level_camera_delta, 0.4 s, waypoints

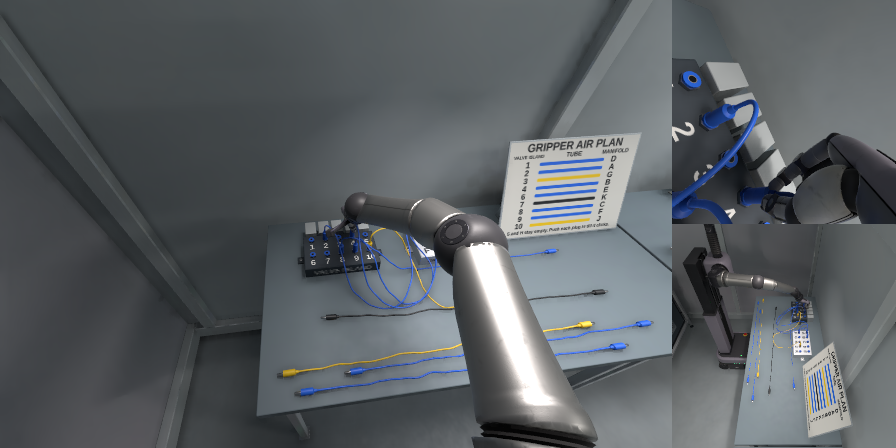R 48 596 565, 19 98 6, -28 -1 96, 0, tips 12 31 104, 14 46 104, 5 37 56, -8 35 50. Base. Camera 679, 0 72 70, 100 0 0

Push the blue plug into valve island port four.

R500491499499500500506t501492500i499509500m500498505r500499505 B500500500
